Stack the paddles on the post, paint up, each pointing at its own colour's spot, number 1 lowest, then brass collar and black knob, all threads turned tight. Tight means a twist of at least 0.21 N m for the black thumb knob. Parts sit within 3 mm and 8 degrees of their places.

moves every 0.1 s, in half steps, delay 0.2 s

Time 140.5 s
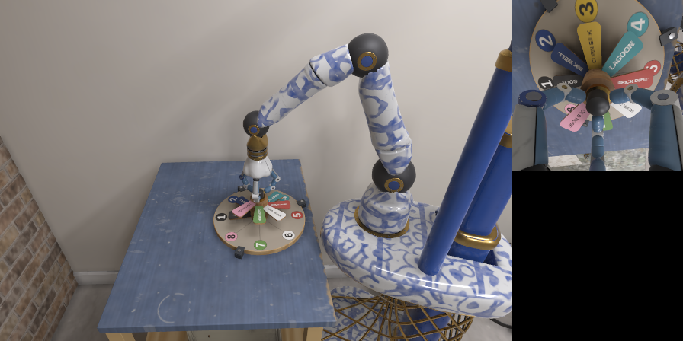C535 R499667456500600500581499441037t500473632i523514632m477513632e562556442

R501500502500512500500t500503500i498498500m502499500
R500500500500528500500t500508500i493496500m507496500
R500498500500562500500t500512500i490494500m510494500
R500498500500594500500t500499500i499499499m501499499
R500500500499608498500t500502497i493496495m505497495
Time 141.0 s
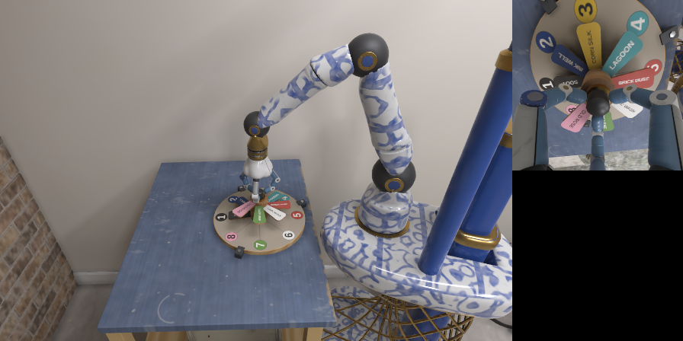C535 R499667456500600500575500434032t500476632i521512632m479512633e562556442

R502502499499610498500t500507493i487493489m511493490
R500500500500608500500t500511493i484492488m515492489
R500498500502610499500i485493490m513492491
R500498500502610499500m513493491
R500498500500610500500
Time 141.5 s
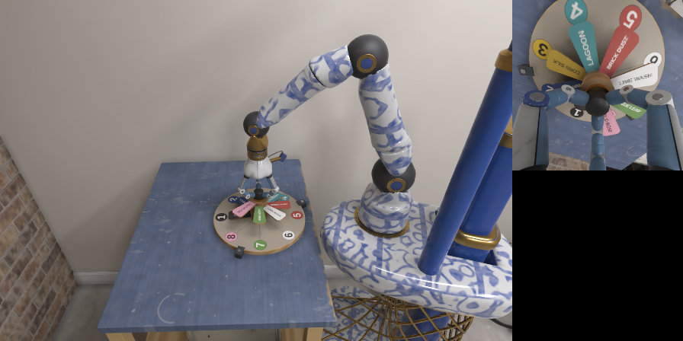C535 R499668456500600500488500401026t500478631i519510631m482510631e561556440

R500498500500608500500e497500482
R500498500500610500500
R502498499502610499500
R502498499502610499500
R499498498500608500500
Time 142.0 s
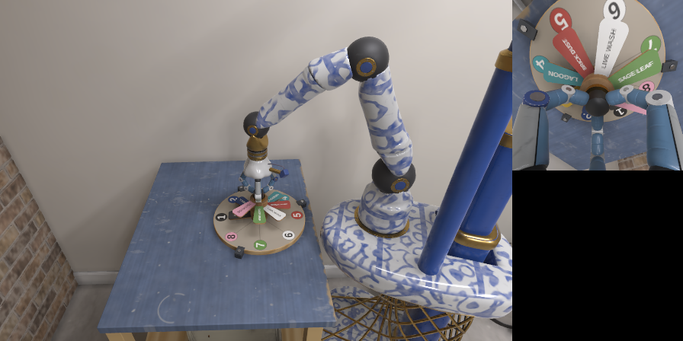C535 R499668456500600500408500461026t500478631i519510631m482510631e561556436

R499498498500610500500
R499498498500610500500
R499498498500610500500
R499498498502608499500
R499498498502610499500
